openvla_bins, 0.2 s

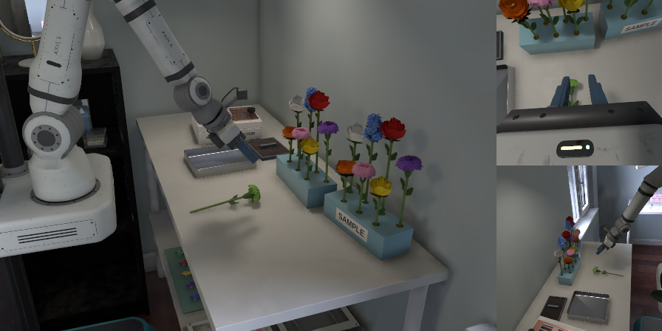R 5 -28 1214, 60 62 51, 32 41 -86, 30. Camera 660, -1 -90 -43

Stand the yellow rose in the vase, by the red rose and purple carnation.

done
